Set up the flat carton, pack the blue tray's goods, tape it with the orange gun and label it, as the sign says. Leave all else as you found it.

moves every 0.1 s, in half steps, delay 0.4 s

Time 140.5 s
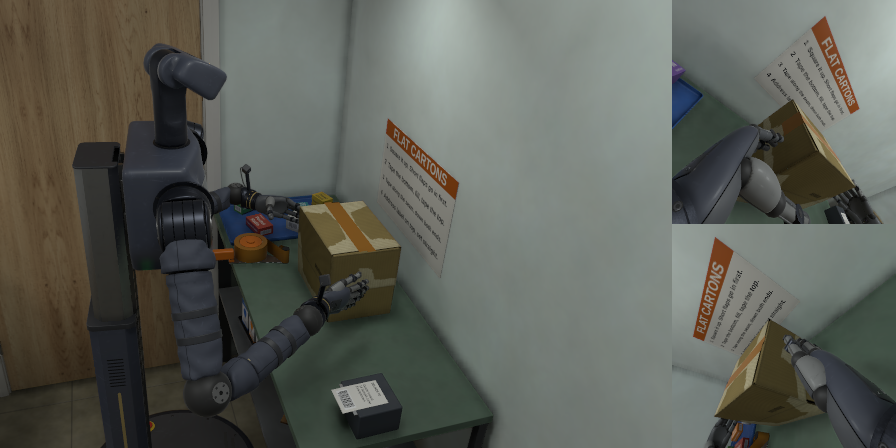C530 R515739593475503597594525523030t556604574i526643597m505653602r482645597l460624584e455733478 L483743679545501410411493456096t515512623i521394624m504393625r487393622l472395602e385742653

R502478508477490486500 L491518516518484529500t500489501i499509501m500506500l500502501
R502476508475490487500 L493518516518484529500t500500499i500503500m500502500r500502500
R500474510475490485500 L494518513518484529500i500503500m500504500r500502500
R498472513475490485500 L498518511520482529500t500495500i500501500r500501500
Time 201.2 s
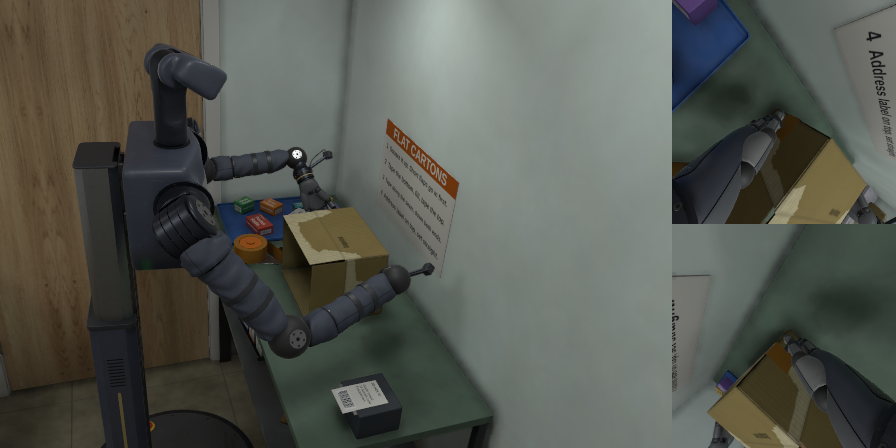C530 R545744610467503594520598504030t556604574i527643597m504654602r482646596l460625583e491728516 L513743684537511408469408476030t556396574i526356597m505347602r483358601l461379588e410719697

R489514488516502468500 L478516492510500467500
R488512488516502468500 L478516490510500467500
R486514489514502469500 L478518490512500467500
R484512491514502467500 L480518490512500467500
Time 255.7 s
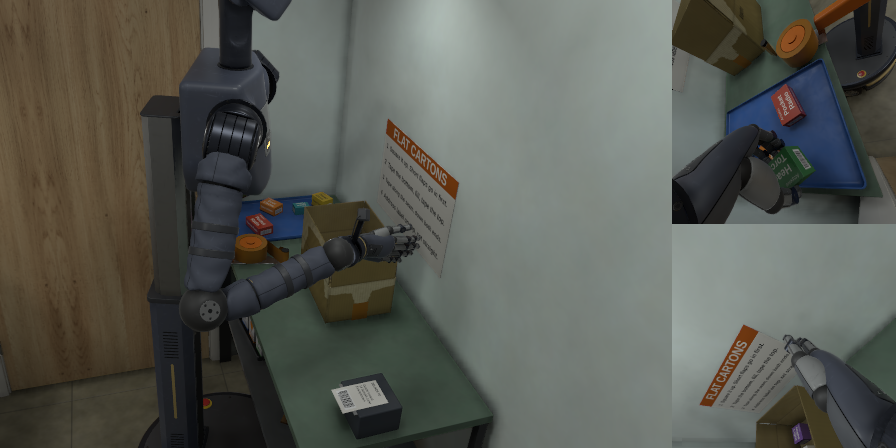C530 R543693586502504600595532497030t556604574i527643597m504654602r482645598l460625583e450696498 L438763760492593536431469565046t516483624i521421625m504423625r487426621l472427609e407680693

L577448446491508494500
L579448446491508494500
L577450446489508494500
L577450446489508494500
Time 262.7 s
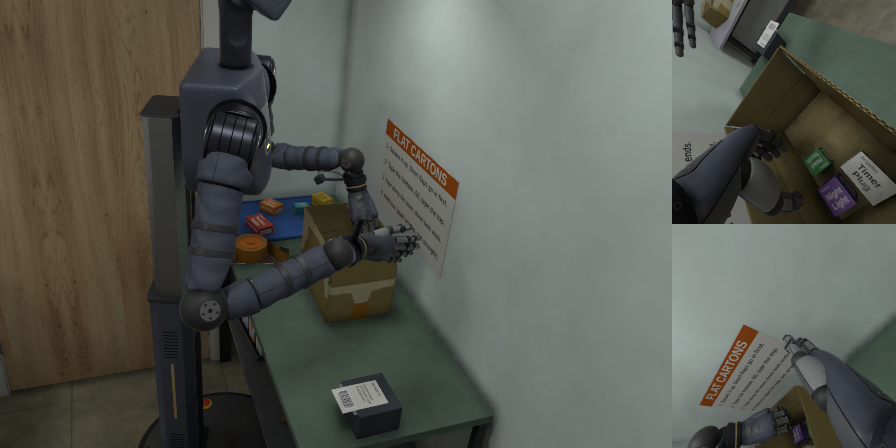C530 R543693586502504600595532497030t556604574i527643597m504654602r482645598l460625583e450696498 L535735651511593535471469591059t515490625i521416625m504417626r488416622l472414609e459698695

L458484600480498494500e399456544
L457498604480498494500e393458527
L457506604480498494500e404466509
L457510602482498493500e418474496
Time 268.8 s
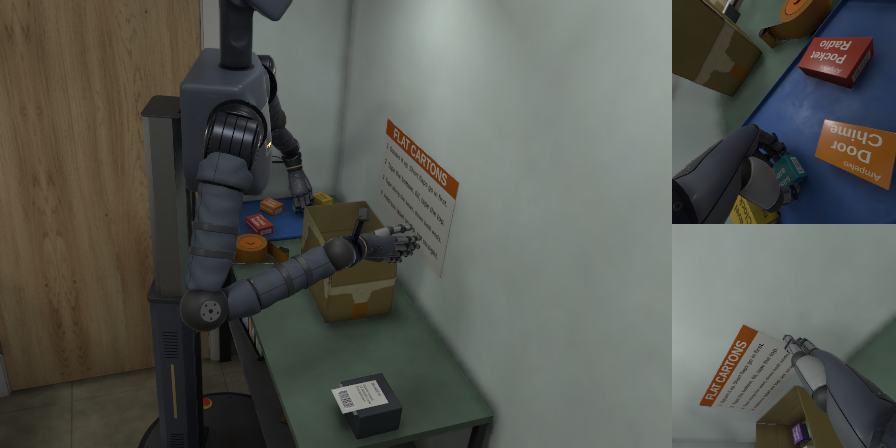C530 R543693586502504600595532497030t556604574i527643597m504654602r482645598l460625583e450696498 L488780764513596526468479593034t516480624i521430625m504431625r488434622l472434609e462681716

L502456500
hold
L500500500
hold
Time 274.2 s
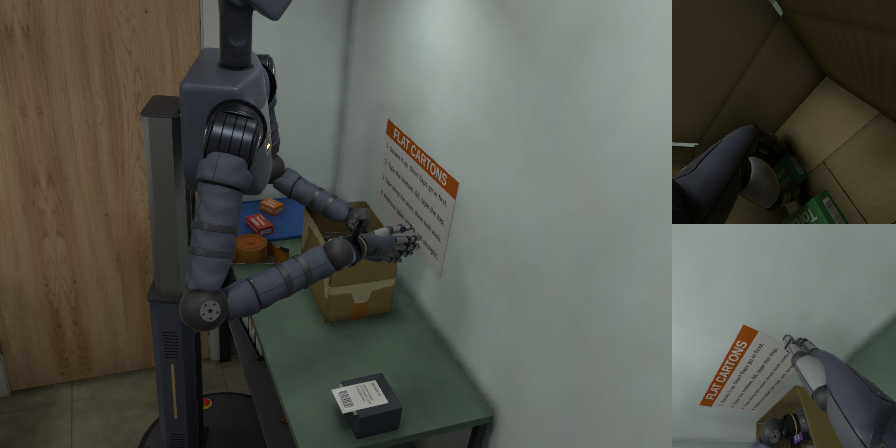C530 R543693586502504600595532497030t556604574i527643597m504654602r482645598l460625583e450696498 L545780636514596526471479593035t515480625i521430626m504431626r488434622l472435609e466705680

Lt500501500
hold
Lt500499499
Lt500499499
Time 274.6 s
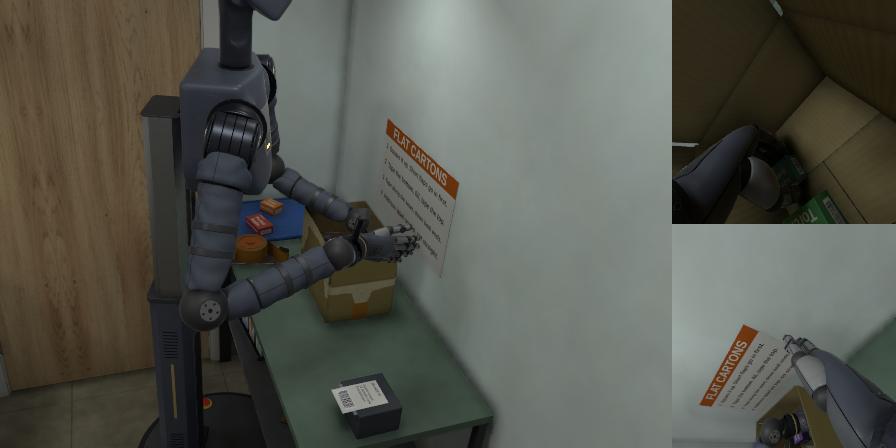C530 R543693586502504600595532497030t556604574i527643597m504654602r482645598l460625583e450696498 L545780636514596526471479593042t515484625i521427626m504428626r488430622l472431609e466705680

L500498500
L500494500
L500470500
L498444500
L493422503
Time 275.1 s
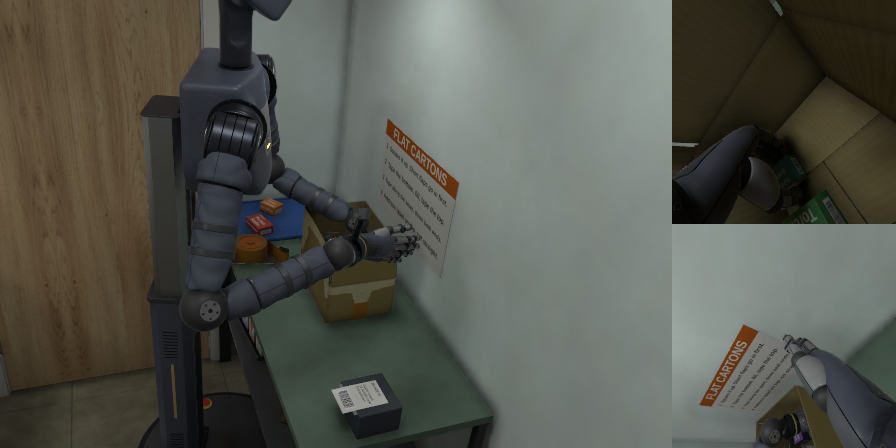C530 R543693586502504600595532497030t556604574i527643597m504654602r482645598l460625583e450696498 L545780636514596526471479593047t515484624i521422626m504422626r488422622l472420609e466705680

L487410509
L482402512e483490530
L480396512e485488527
L483392509
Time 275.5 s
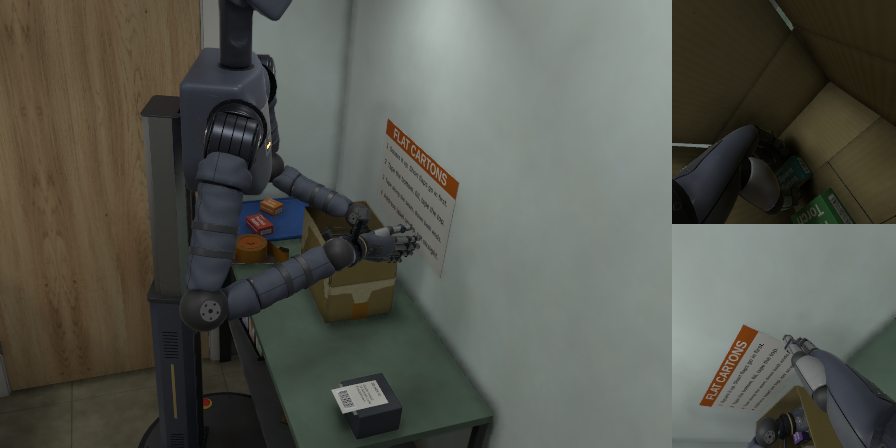C530 R543693586502504600595532497030t556604574i527643597m504654602r482645598l460625583e450696498 L545774636514596526471479593047t515484624i521422626m504422626r488422622l472420609e465704682

L491392506
L497392505
L498392509498496500500
L496400529492488502500e510488520
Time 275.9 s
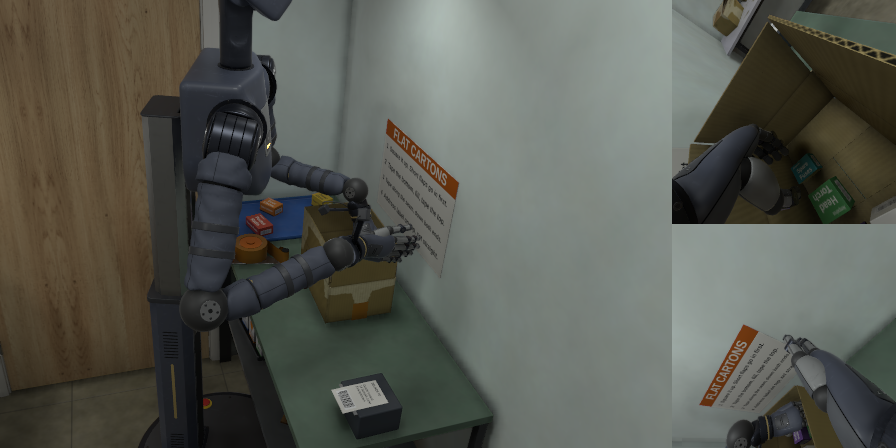C530 R543693586502504600595532497030t556604574i527643597m504654602r482645598l460625583e450696498 L541753638514596526471479593047t515484624i521422626m504422626r488422622l472420609e462702688

L490416553486482503500e488484531
L486444572482476501500e459480539
L484472587480470502500e434478537
L483492591478468502500e420480530
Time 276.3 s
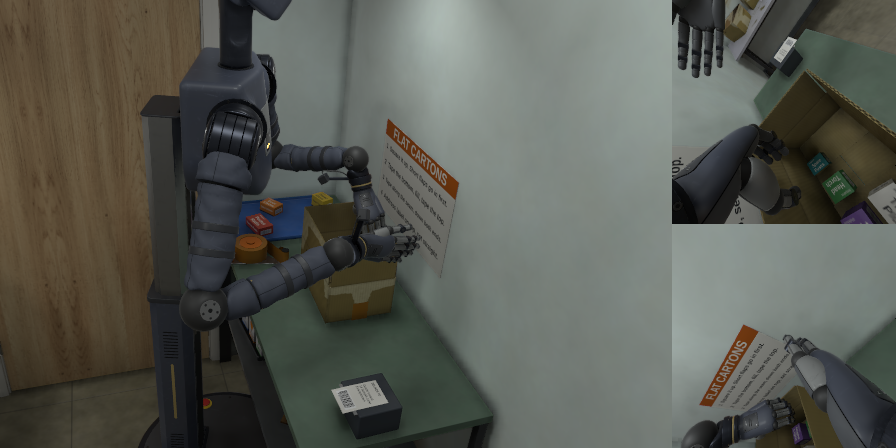C530 R543693586502504600595532497030t556604574i527643597m504654602r482645598l460625583e450696498 L539730640514596525470480593047t515484624i521422626m504422626r488422622l472420609e466698693

L483500591478468502500e418482520
L483504591480470502500e424484509
L483506589480470502500e431488499
L481506589480468502500e439492491
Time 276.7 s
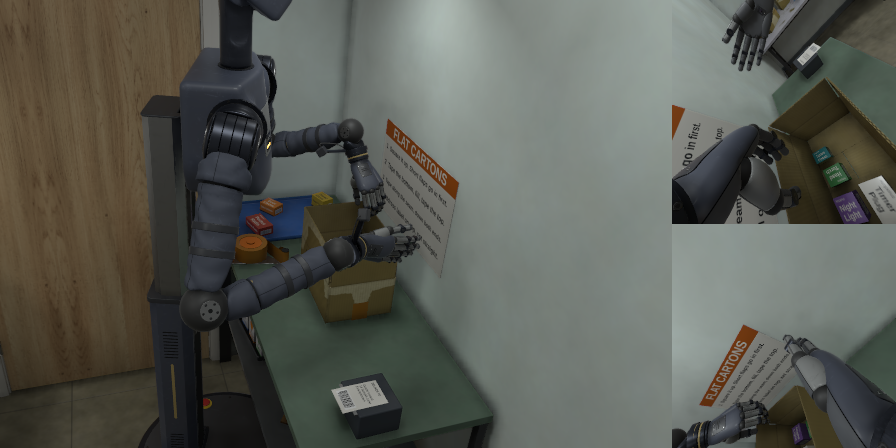C530 R543693586502504600595532497030t556604574i527643597m504654602r482645598l460625583e450696498 L537717653510598515454491588047t515484624i521422626m504422626r488422622l472420609e457695701

L481504589480468502500
L483504589480468500500
L483508589480468502500
L481512591482468501500
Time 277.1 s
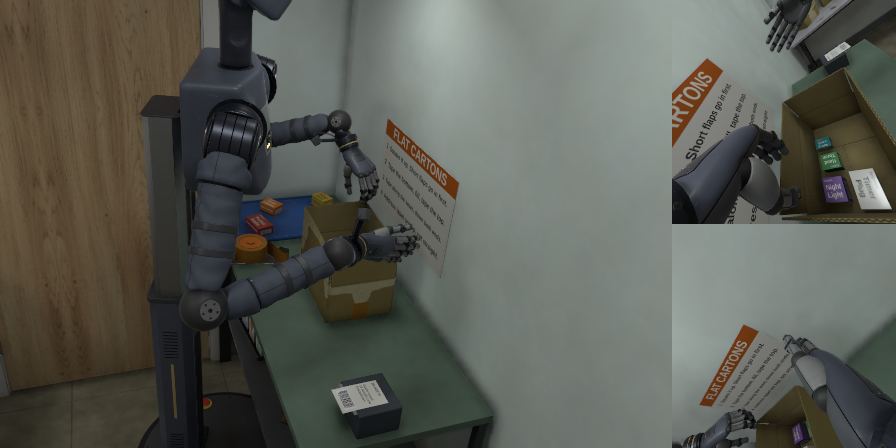C530 R543693586502504600595532497030t556604574i527643597m504654602r482645598l460625583e450696498 L533717672507600500435504576047t515484624i521422626m504422626r488422622l472420609e441691703

L481516591482468503500
L481520589484466503500
L481524589487466505500
L481528589489464504500
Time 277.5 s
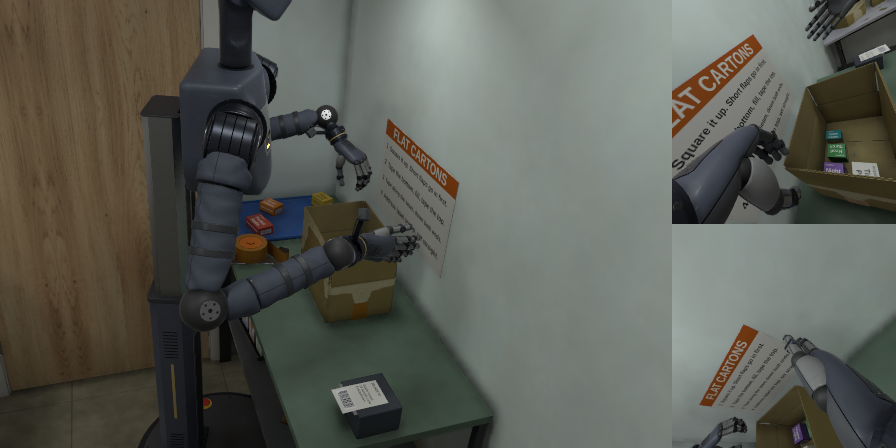C530 R543693586502504600595532497030t556604574i527643597m504654602r482645598l460625583e450696498 L529718691508599486419515556047t515484624i521422626m504422626r488422622l472420609e431690700

L482532587493464505500
L482540585495464507500
L482544585496464509500
L482546585498462509500
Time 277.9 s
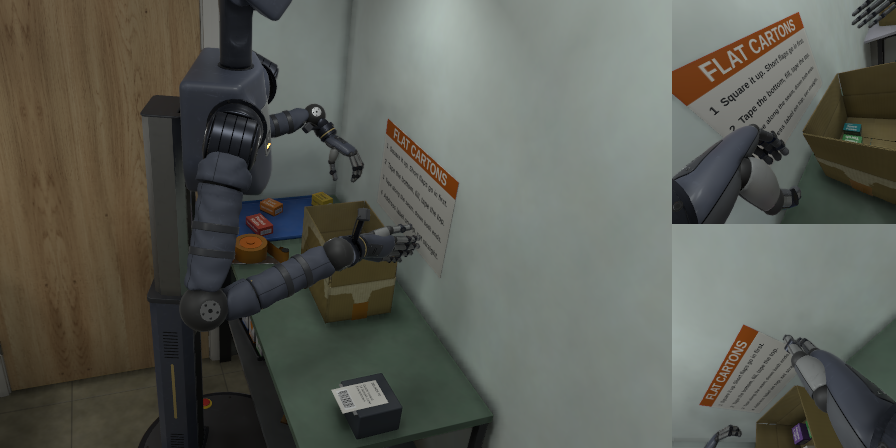C530 R543693586502504600595532497030t556604574i527643597m504654602r482645598l460625583e450696498 L524722711511596476407518532047t515484624i521422626m504422626r488422622l472420609e428690699

L484550583500462510500
L483552581502464510500
L483552581502464510500
L483554581502464510500
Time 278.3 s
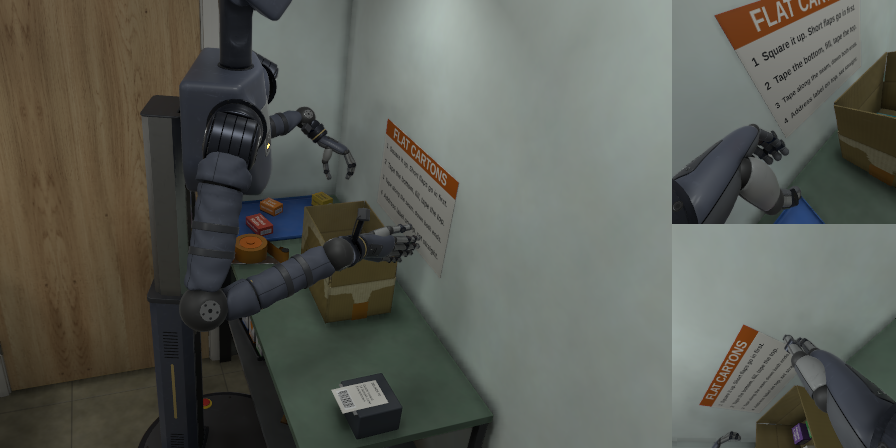C530 R543693586502504600595532497030t556604574i527643597m504654602r482645598l460625583e450696498 L520730729513595473401515505047t515484624i521422626m504422626r488422622l472420609e428690698

L483554581500464510500
L483552581500462512500
L485552580502462512500
L485552580502464510500
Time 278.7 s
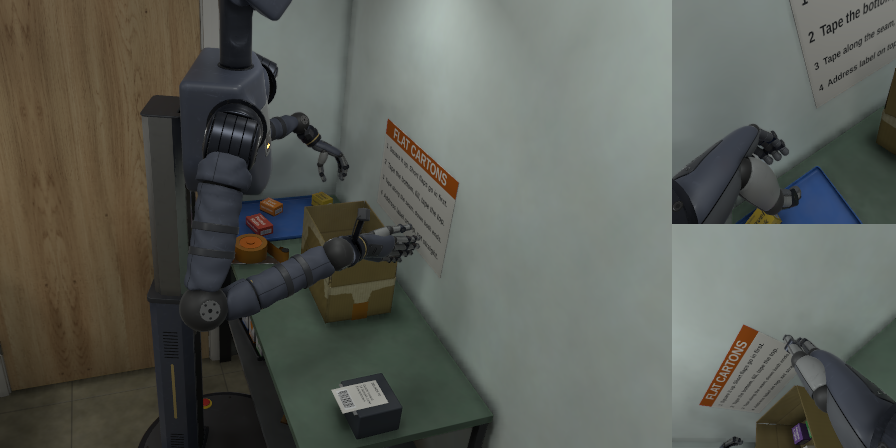C530 R543693586502504600595532497030t556604574i527643597m504654602r482645598l460625583e450696498 L517741747513596476403508477047t515484624i521422626m504422626r488422622l472420609e432691699

L486548574502466510500
L491530547502478508500
L497510517
hold
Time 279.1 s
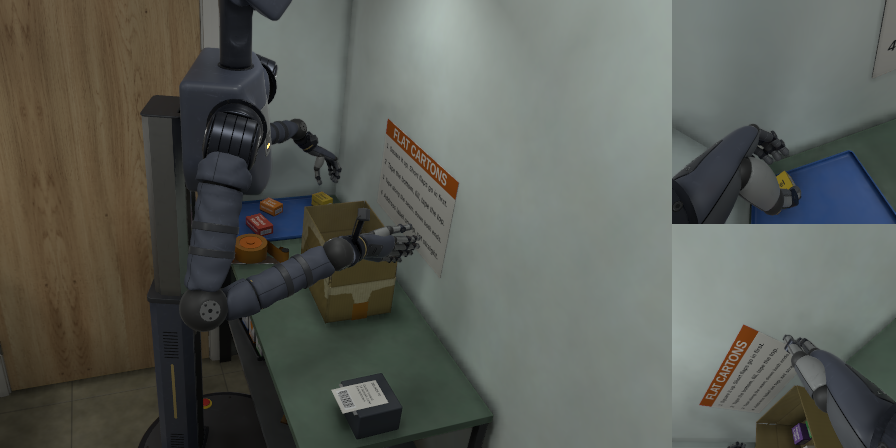C530 R543693586502504600595532497030t556604574i527643597m504654602r482645598l460625583e450696498 L513753765512597479413500451047t515484624i521422626m504422626r488422622l472420609e439691703

hold
hold
hold
L502516502t500508500i500492499m500492499r500492500l500491500
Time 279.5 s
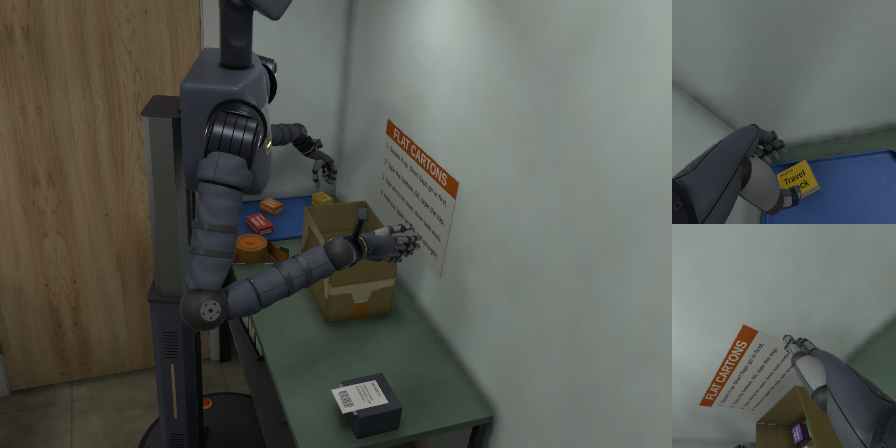C530 R543693587502504600595532497030t556604574i527643597m504654602r482645598l460625583e450696498 L511760776510598481422496438047t515484624i521422626m504422626r488422622l472420609e446689707

L502532502t500511500i500489499m500489499r500490500l501491500
L502538502500498500500i500491500
L502538500t500505500l501497499
L502536500
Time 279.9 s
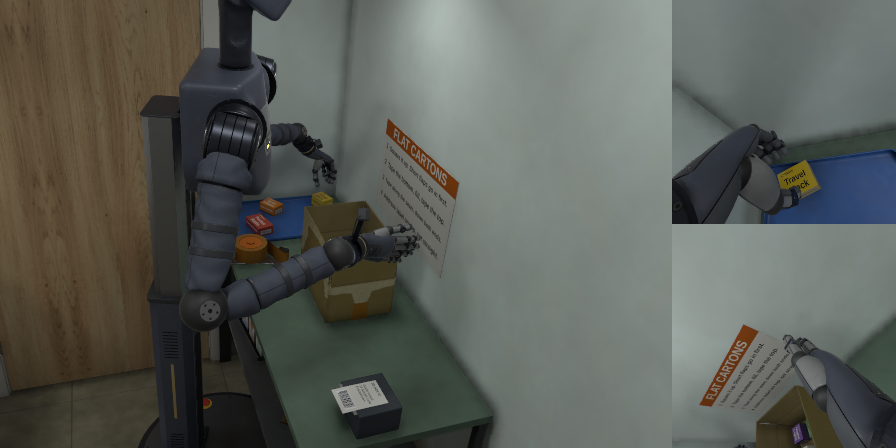C530 R543693586502504600595532497030t556604574i527643597m504654602r482645598l460625583e450696498 L511760776510598481422496438047t515484624i521422626m504422626r488422622l472420609e446689707

L502538502502498500500
L501542504
L500544500
L500528500
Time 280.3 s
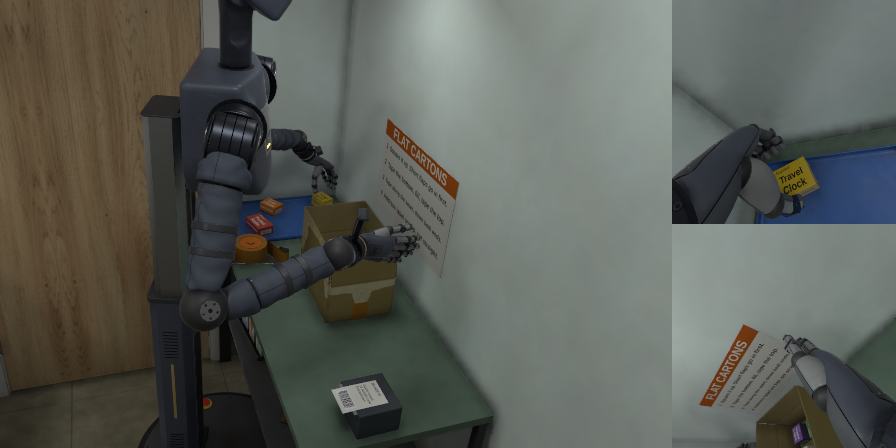C530 R543693586502504600595532497030t556604574i527643597m504654602r482645598l460625583e450696498 L511767776510598481422496437068t515494624i521412625m504412625r487412622l473411609e452690707

L500510500500500500500
hold
hold
hold
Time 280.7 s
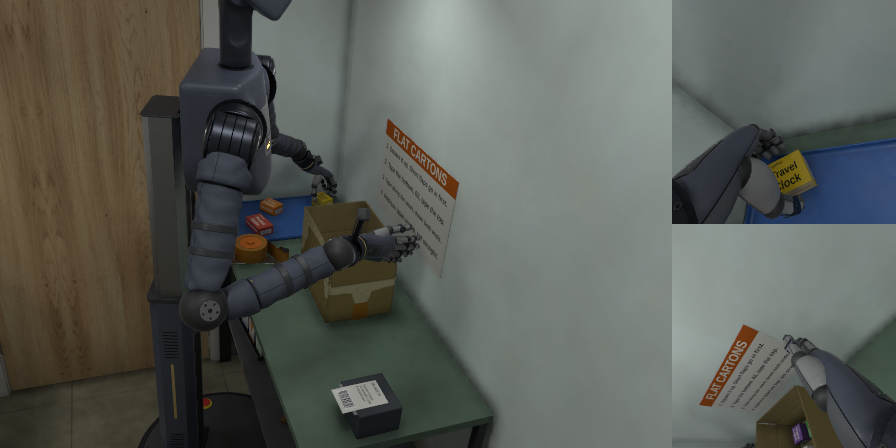C530 R543693586502504600595532497030t556604574i527643597m504654602r482645598l460625583e450696498 L511776776511598482423497436068t515495624i521412625m504412625r487412622l473411609e461688709

hold
Lt500493500i500505500m500505500r500504500l499503500
Ll499503500
Lm500505500r500504500l499502500
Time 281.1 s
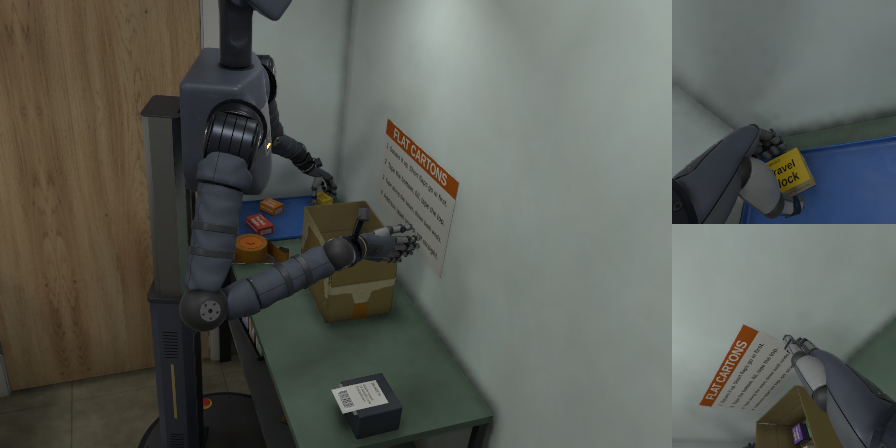C530 R543693586502504600595532497030t556604574i527643597m504654602r482645598l460625583e450696498 L511777776511598482423497436068t515495624i521412625m504412625r487412622l473411609e463687710

Lt500495500i500505500m500505500r500505500l499498499
Lt500496500i500505500m500505500r500505500l499497498
Lt500496500i500505500m500505500r500505500l499494498
Lt500496500i500505500m500505500r500505500l499492498
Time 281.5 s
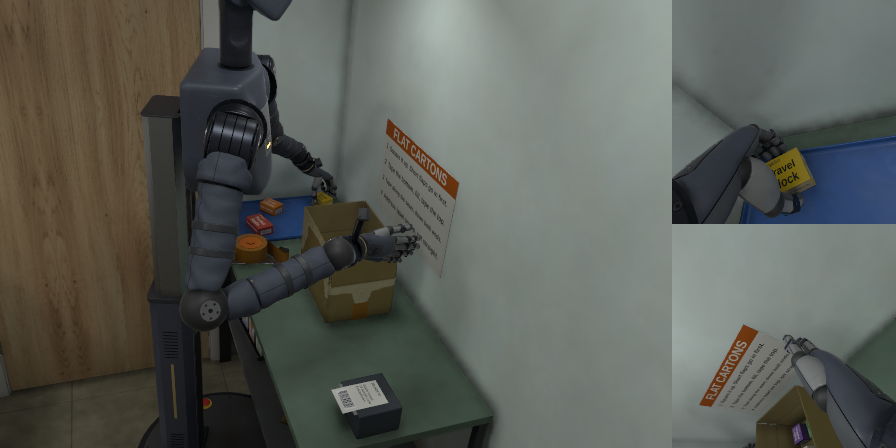C530 R543693586502504600595532497030t556604574i527643597m504654602r482645598l460625583e450696498 L511777776511598482423497436060t515490624i521415625m504415625r488415622l473416611e463688709

Lt500496500i500505500m500504500r500505500
Lt500496500i500505500m500505500r500506500
Lt500498500i500501500m500499500
Lt500491499i500503499m500500499r500501499
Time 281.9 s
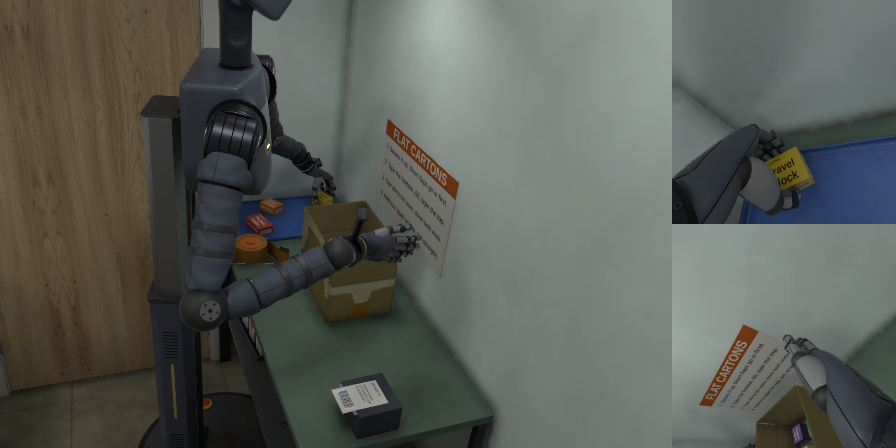C530 R543693586502504600595532497030t556604574i527643597m504654602r482645598l460625583e450696498 L511777776511598482423497436050t515486624i521421626m504421625r488420622l473417611e462688709

Lt500485498i500505499m500501500r500502499
L500492500t500484498i500507499m500503500
L500480500i500508499m500504500r500502500
L500466500i500509499m500505499
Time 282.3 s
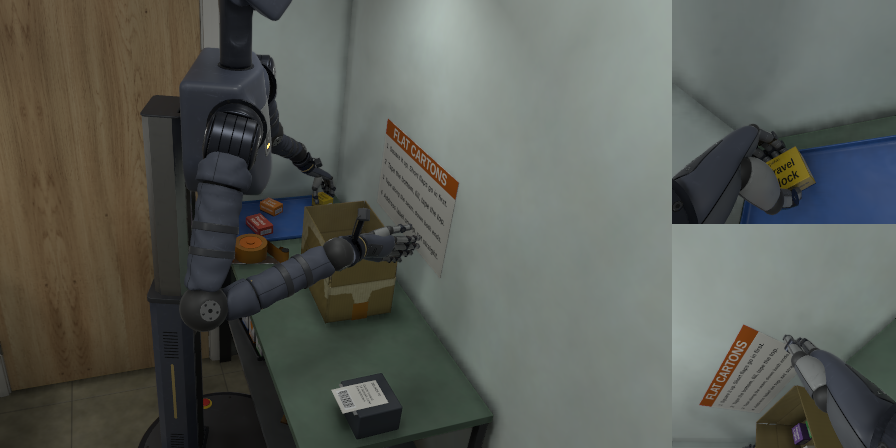C530 R543693586502504600595532497030t556604574i527643597m504654602r482645598l460625583e450696498 L511777776511598482423497436046t516485625i521424626m504424625r487425622l472410609e462688709

L498452500
L500440500
L500430498
L500442500
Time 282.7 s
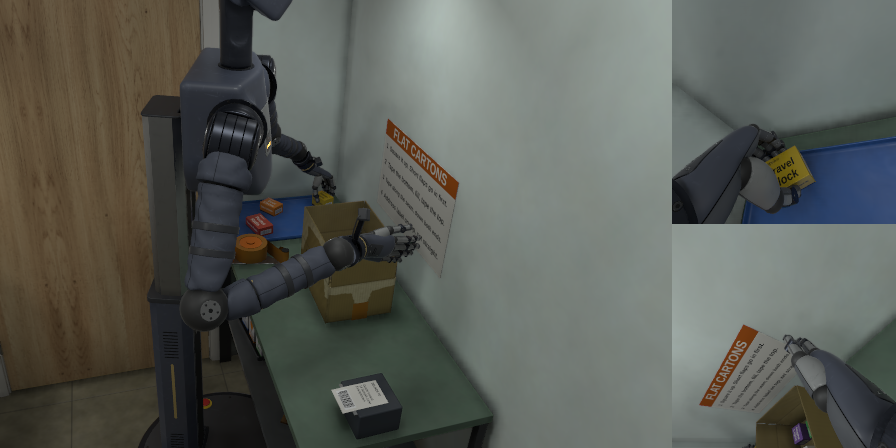C530 R543693587502504600595532497030t556604574i527643597m504654602r482645598l460625583e450696498 L511776776511598482423497436044t516483624i521424625m504423625r487424622l472410609e460689708

L500472500
hold
hold
L504476469495514495500
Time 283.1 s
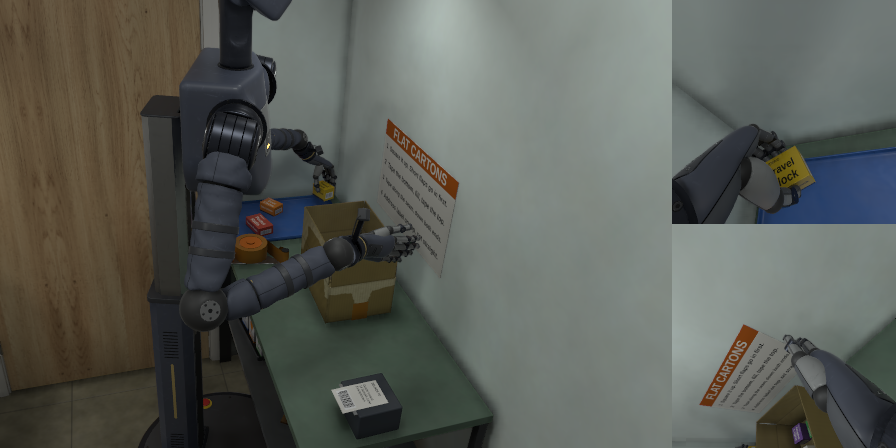C530 R543693586502504600595532497030t556604574i527643597m504654602r482645598l460625583e450696498 L511763776511598482423497436044t516483625i521424625m504424625r487424622l472410609e449690707

L506452436492530491500
L505442422492536489500
L507442421490536490500
L509442423490534490500
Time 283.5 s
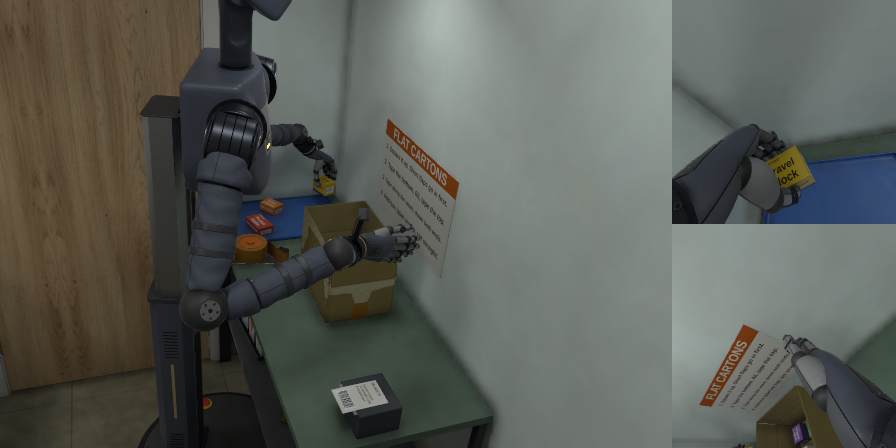C530 R543693586502504600595532497030t556604574i527643597m504654602r482645598l460625583e450696498 L511760776511598482423497436044t516483625i521424625m504424625r487424622l472410609e447689707

L509444423490534490500
L509444423490536490500
L509442423489536488500
L507442423488536488500
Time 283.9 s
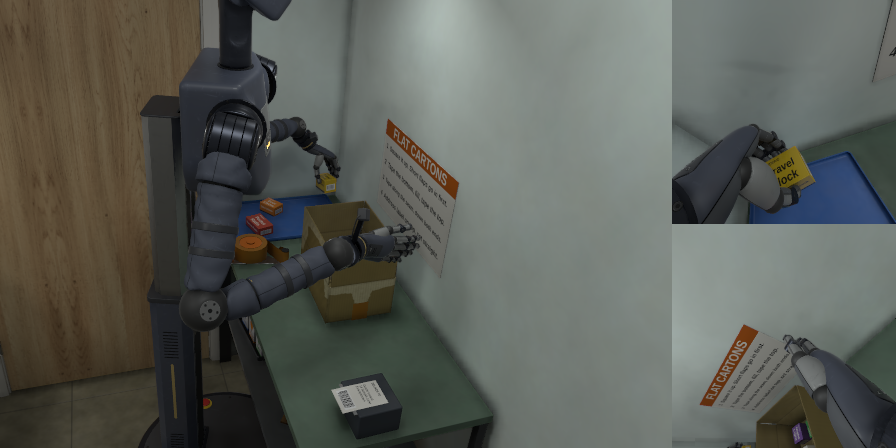C530 R542693586502504600595532497030t556604574i527643597m504654602r482645598l460625583e450696498 L513749761512596474410499456044t516483625i521424626m504424625r487424622l472410609e437690704

L509444423488536490500
L509446421490536490500t499486497
L511448418492536489500
L510450417492536491500
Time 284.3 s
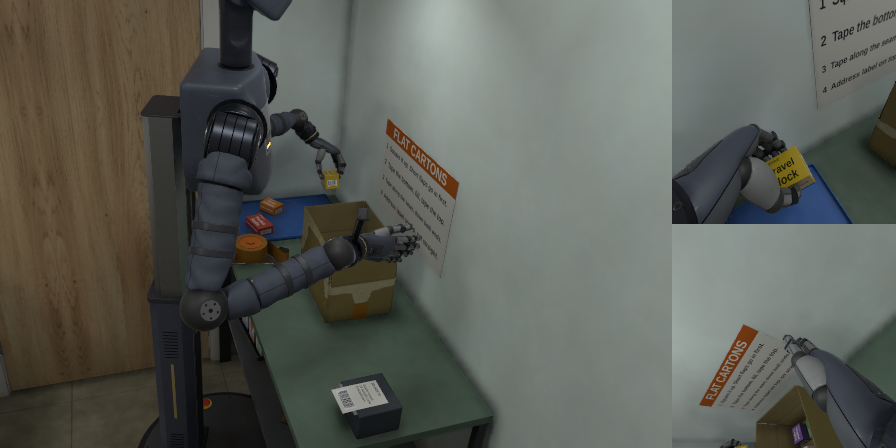C530 R543693587502504600595532497030t556604574i527643597m504654602r482645598l460625583e450696498 L515737744511593464402504481044t516483625i521424626m504424625r487424622l472410609e432689702

L512454414495536493500
L511460410499536494500
L512464406501538494500
L512470404503538495500
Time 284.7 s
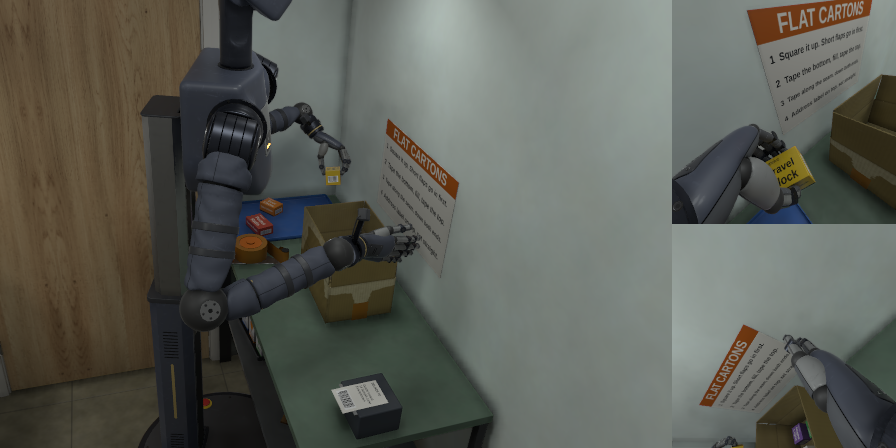C530 R543693587502504600595532497030t556604574i527643597m504654602r482645598l460625583e450696498 L517725727507589456401511507044t515483624i521424625m504424625r487424622l472410609e430689701

L513476402505536495500
L513482400507534497500
L513486400510534498500e525508501
L513490398512534498500
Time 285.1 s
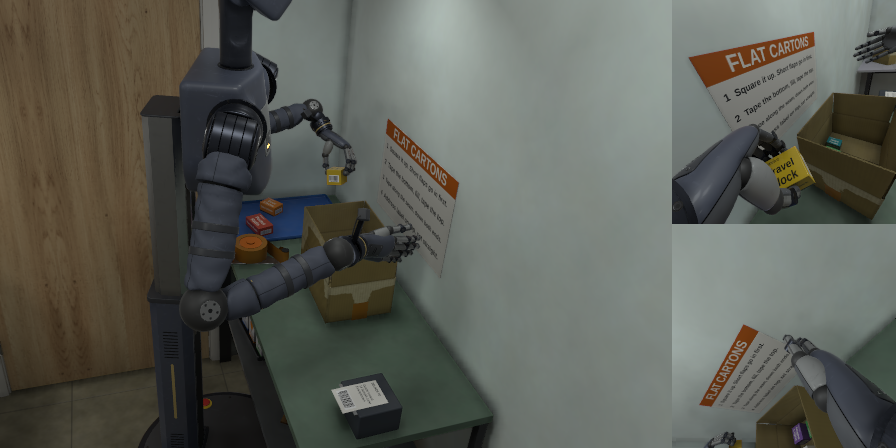C530 R543693586502504600595532497030t556604574i527643597m504654602r482645598l460625583e450696498 L519716707499589454407516533044t515483624i521424625m504424625r487424622l472410609e430689701

L513492398512534498500
L513494398512534498500
L513494398514534497500
L513494398514534497500e567512501
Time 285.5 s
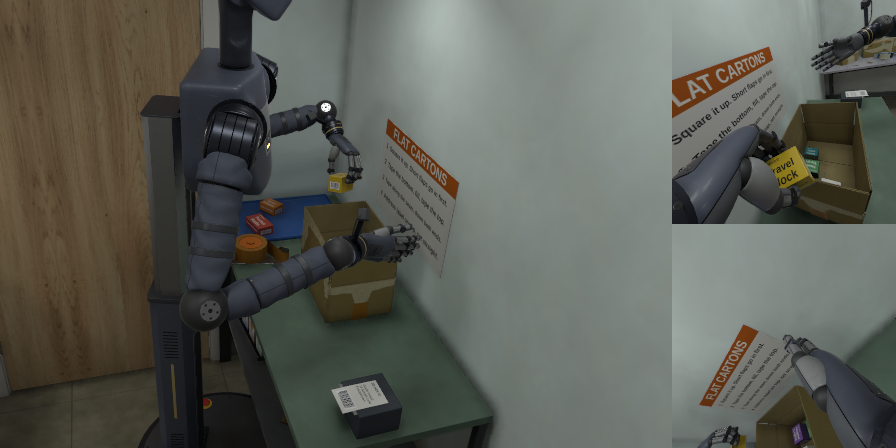C530 R543693586502504600595532497030t556604574i527643597m504654602r482645598l460625583e450696498 L521712686489592461420515558044t515483624i521424625m504424625r487424622l472410609e434690702

L513496398514534497500e578516491
L512504396514534497500e582520480
L511516400514532497500e579522468
L509540413512528498500
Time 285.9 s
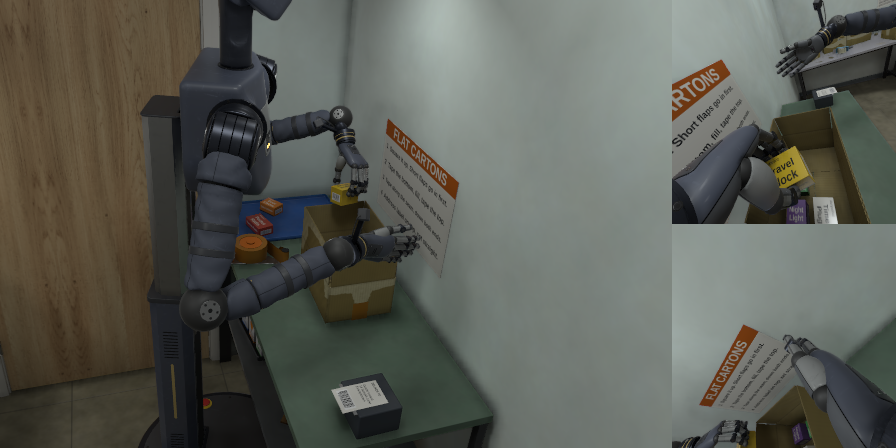C530 R543693586502504600595532497030t556604574i527643597m504654602r482645598l460625583e450696498 L523711664482595475438509578044t515483624i521424625m504424625r487424622l472410609e445691704

L507568431508522498500
L502590459504514499500
L499602484
L497608496
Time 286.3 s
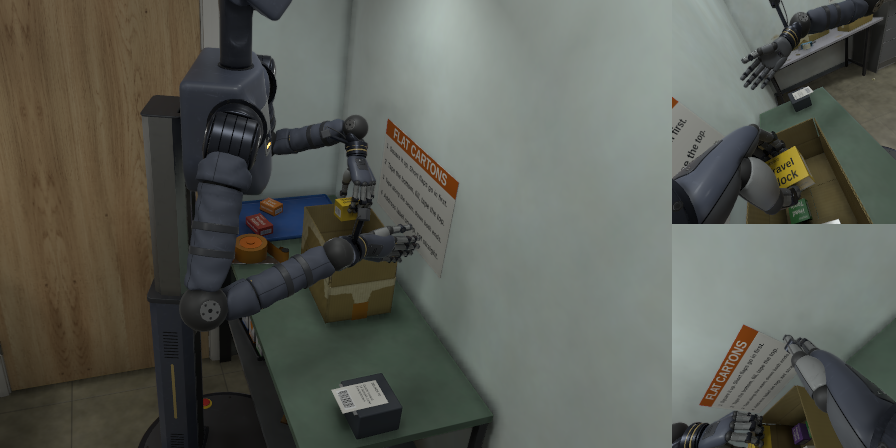C530 R543693586502504600595532497030t556604574i527643597m504654602r482645598l460625583e450696498 L526712643479597490459500591044t515483624i521424625m504424625r487424622l472410609e462695700

L500608500t501485498i499508499r501503499e473514477
L500606498
L501604496
L501600496
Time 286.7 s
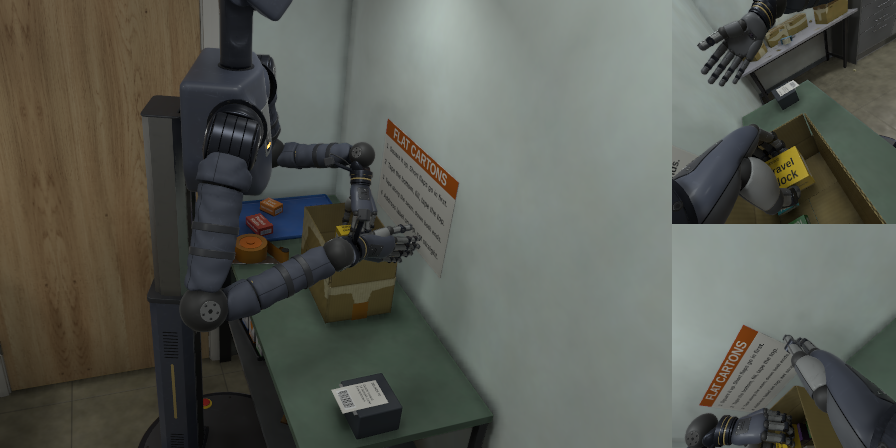C530 R543693586502504600595532497030t556604574i527643597m504654602r482645598l460625583e450696498 L527731633478598497470496595044t515483624i521424625m504424625r487424622l472410609e465698694

L501592496
L501572496
L500556498r500501500
L500546500
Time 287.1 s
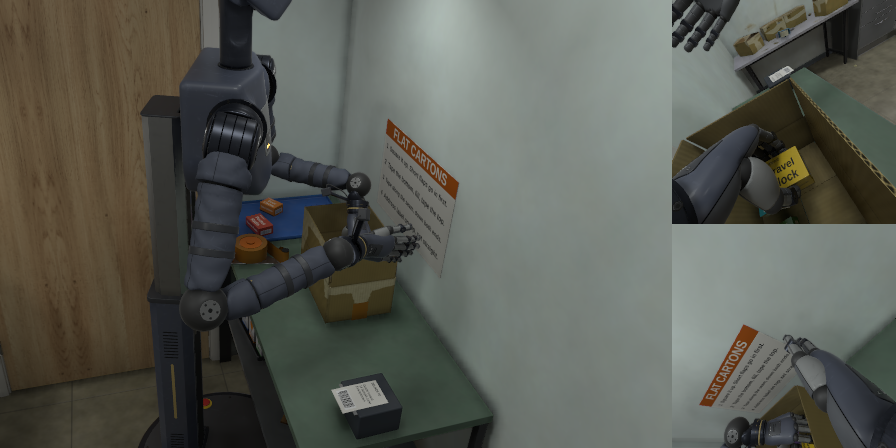C530 R543693586502504600595532497030t556604574i527643597m504654602r482645598l460625583e450696498 L527754632479598497470497595044t516483624i520424626m504424625r488424622l472410609e461701689

L500540500
L500524500
hold
hold
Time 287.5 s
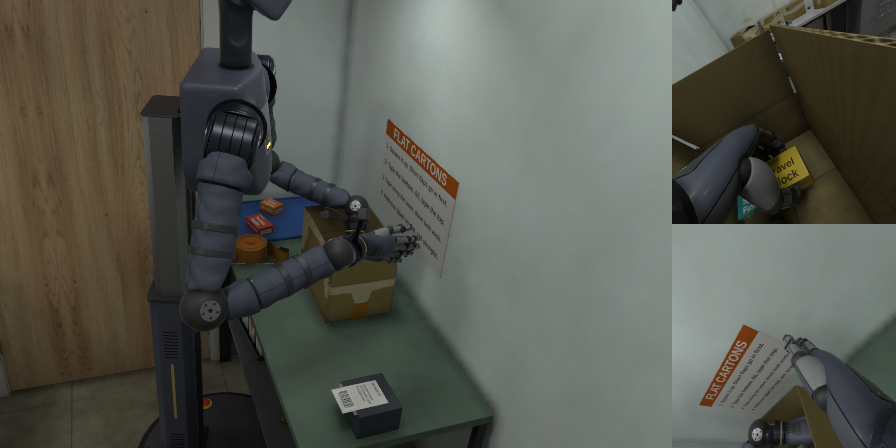C530 R543693586502504600595532497030t556604574i527643597m504654602r482645598l460625583e450696498 L527771631479598497470497595044t516483624i520424626m504424625r488424622l472410609e462703684

hold
hold
hold
Lt500493499i500504499m500502499r500501500
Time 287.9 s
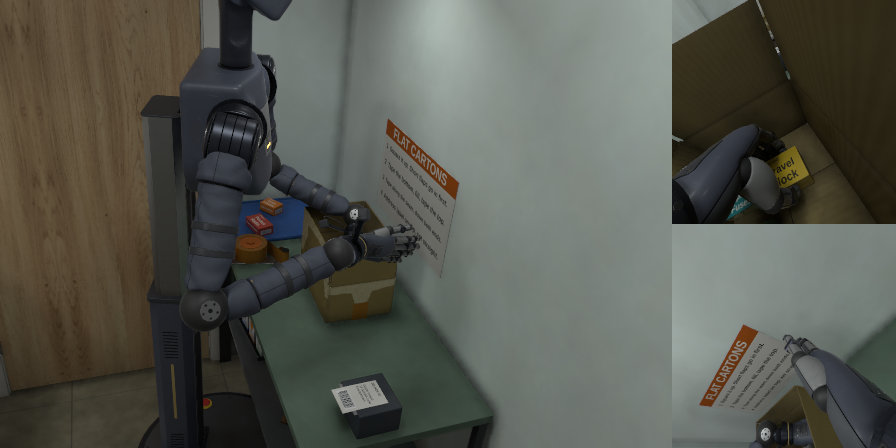C530 R543693586502504600595532497030t556604574i527643597m504654602r482645598l460625583e450696498 L527776631479598497470497595044t516483624i520424626m504424625r488424622l472410609e463704682

Lt500501500i500501500m500501500r500501500
Lt500502500i500498500m500498500r500498500l500499499
Lt500502500i500497500m500497500r500497500l500497499
Lt500503500i500496500m500496500r500495500l500496498
L502500500t500504500i500495500m500496500r500494500l500494498
Lm500497500r500496500l500498499
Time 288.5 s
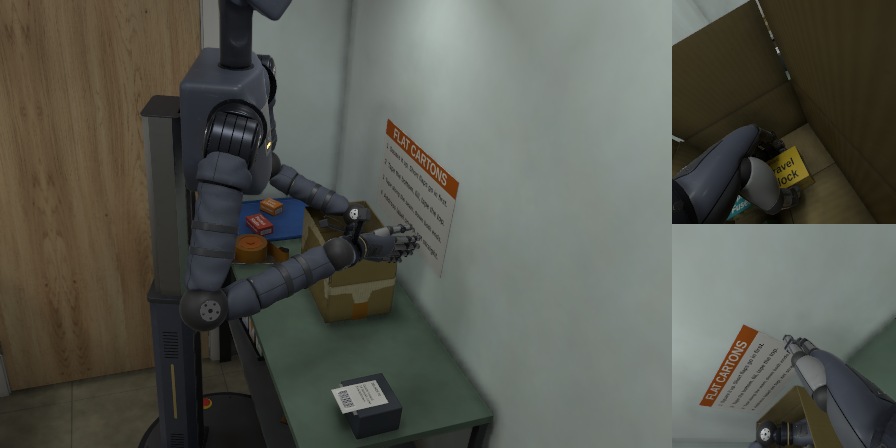C530 R543693586502504600595532497030t556604574i527643597m504654602r482645598l460625583e450696498 L527776632479598497470497595046t516485624i520424626m504424625r488424622l472410609e463704682

L500500500t500501500l499500500
Ll500503501
L500498500l500503501
L500484500l500503500
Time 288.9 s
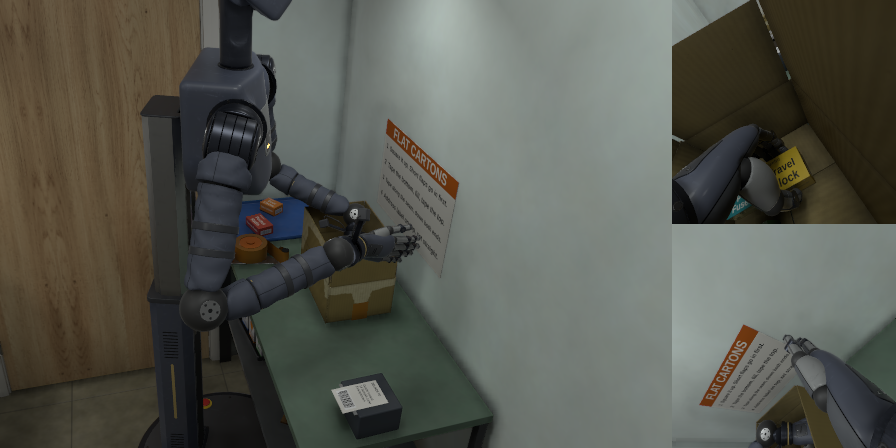C530 R543693586502504600595532497030t556604574i527643597m504654602r482645598l460625583e450696498 L527776632479598497470497595054t515488624i520419626m504419625r488418622l473407608e463704682

L500458500l500506500
L498436502l499502499e489494516
L499420504l500503499e490492520
L497410505l499498499e493490526
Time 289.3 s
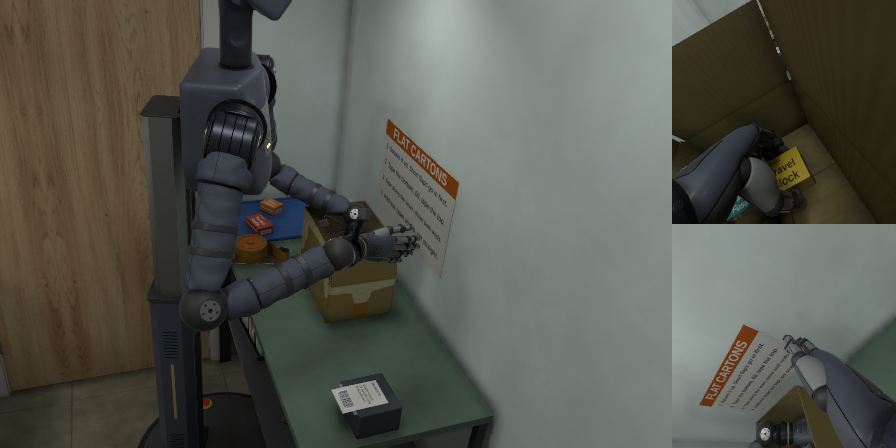C530 R543693586502504600595532497030t556604574i527643597m504654602r482645598l460625583e450696498 L527776631479598497470497595056t515488624i520417626m504418625r488417622l473413610e463704682

L499400504l500498500e499488529
L499396504e505488526
L500394502
L501396504
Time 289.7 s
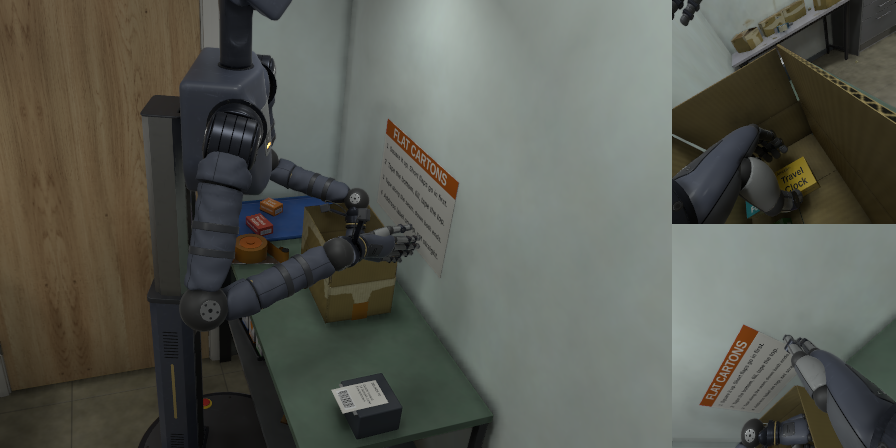C530 R543693586502504600595532497030t556604574i527643597m504654602r482645598l460625583e450696498 L527761632479598497470497595056t515488624i520417626m504418625r488417622l473417609e461703686

L497396507
L492404524498498498500
L485416548495494497500e485478538
L478440574495492495500e456472545
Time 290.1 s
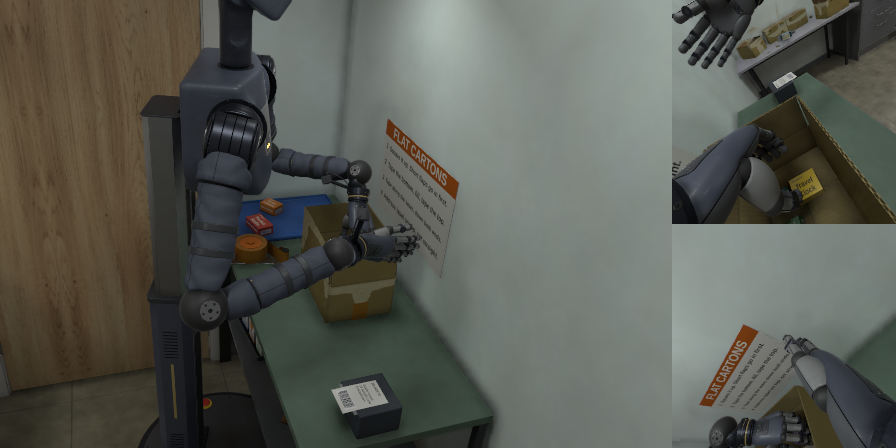C530 R543693586502504600595532497030t556604574i527643597m504654602r482645598l460625583e450696498 L527738633480598497470497595056t515488624i520417626m504418625r488417622l472415609e462700692

L471470591493490495500e430466550
L467490600491490494500e413462545
L467502604493488493500e406462532
L469504604493488493500e412466519
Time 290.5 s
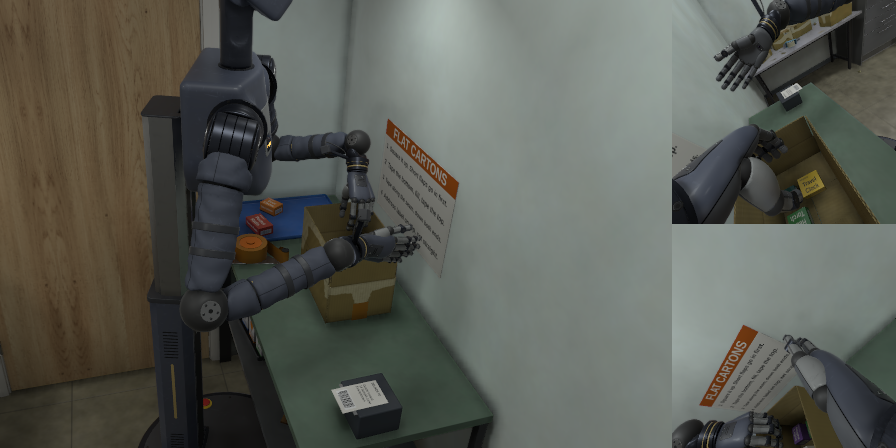C530 R543693586502504600595532497030t556604574i527643597m504654602r482645598l460625583e450696498 L525719640482598494467499594056t515488624i520417626m504418625r488417622l473415609e462696699

L469506602493488493500e420472507
L469506602493490493500e431478499
L467508602495490493500
L465510603495488493500
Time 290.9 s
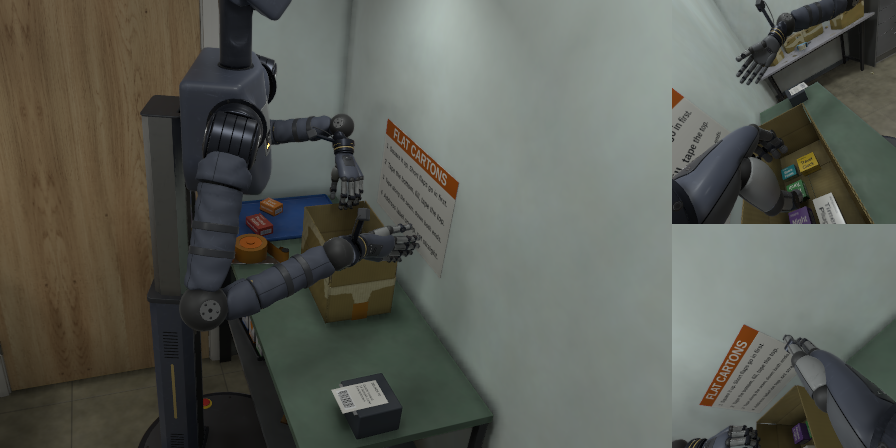C530 R543693587502504600595532497030t556604574i527643597m504654602r482645598l460625583e450696498 L518717661488598487459507591056t515488624i520417626m504418625r488417622l473415609e445688708

L465514601497488493500
L462518597499488494500
L459524594501488496500
L456530590506488497500
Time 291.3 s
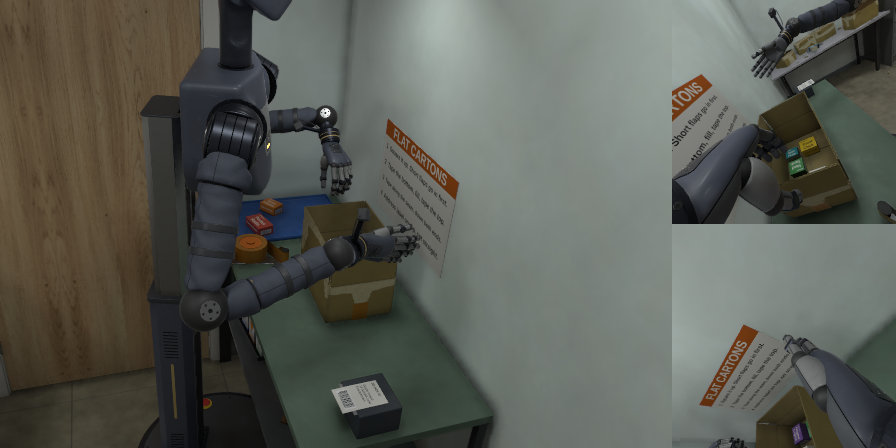C530 R543693586502504600595532497030t556604574i527643597m504654602r482645598l460625583e450696498 L511718683495598481453515587056t515488624i520417626m504418625r488417622l473415609e429683708

L454536586510488498500
L451542581512488500500
L450548577515488501500
L449552571516490501500
